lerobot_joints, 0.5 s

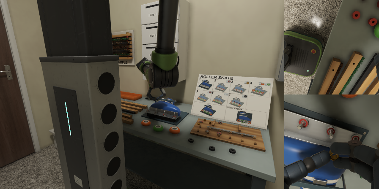R joints -46 4 94 -40 -107 -75, 410 20 130, 8 4 -100, -40 92 1, 1, tips 0 -10 129, 12 7 130, -12 8 131. L joints 75 -16 120 35 -84 121, 219 502 165, 0 0 -100, 97 24 0, 126, tips 0 75 145, 12 -74 147, -12 -74 147. Torso joints 710. Base. Camera -413 -450 426, 79 55 -26, 57 -82 -3
{"right_j1.pos": -46.1, "right_j2.pos": 4.3, "right_j3.pos": 94.1, "right_j4.pos": -39.8, "right_j5.pos": -107.1, "right_j6.pos": -74.6, "right_grip.pos": 1, "right_thumb_x.pos": 0.0, "right_thumb_y.pos": -10.1, "right_thumb_z.pos": 128.6, "right_index_x.pos": 11.5, "right_index_y.pos": 7.1, "right_index_z.pos": 130.5, "right_middle_x.pos": -11.5, "right_middle_y.pos": 8.4, "right_middle_z.pos": 130.6, "left_j1.pos": 75.2, "left_j2.pos": -16.2, "left_j3.pos": 120.4, "left_j4.pos": 34.7, "left_j5.pos": -83.6, "left_j6.pos": 120.9, "left_grip.pos": 100, "left_thumb_x.pos": 0.0, "left_thumb_y.pos": 75.2, "left_thumb_z.pos": 145.4, "left_index_x.pos": 11.5, "left_index_y.pos": -74.1, "left_index_z.pos": 146.5, "left_middle_x.pos": -11.5, "left_middle_y.pos": -74.1, "left_middle_z.pos": 146.5, "t1.pos": 710.0, "forward.pos": 0.0, "left.pos": 0.0, "turn_left.pos": 0.0}

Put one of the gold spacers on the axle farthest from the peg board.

{"right_j1.pos": -51.0, "right_j2.pos": 14.1, "right_j3.pos": 80.0, "right_j4.pos": -38.9, "right_j5.pos": -106.9, "right_j6.pos": -76.1, "right_grip.pos": 0, "right_thumb_x.pos": 0.0, "right_thumb_y.pos": -8.0, "right_thumb_z.pos": 127.6, "right_index_x.pos": 11.5, "right_index_y.pos": 5.7, "right_index_z.pos": 129.7, "right_middle_x.pos": -11.5, "right_middle_y.pos": 5.2, "right_middle_z.pos": 129.0, "left_j1.pos": 75.3, "left_j2.pos": -16.3, "left_j3.pos": 120.5, "left_j4.pos": 34.7, "left_j5.pos": -83.7, "left_j6.pos": 120.9, "left_grip.pos": 100, "left_thumb_x.pos": 0.0, "left_thumb_y.pos": 75.2, "left_thumb_z.pos": 145.4, "left_index_x.pos": 11.5, "left_index_y.pos": -74.1, "left_index_z.pos": 146.5, "left_middle_x.pos": -11.5, "left_middle_y.pos": -74.1, "left_middle_z.pos": 146.5, "t1.pos": 710.0, "forward.pos": 0.1, "left.pos": -0.1, "turn_left.pos": 0.0}
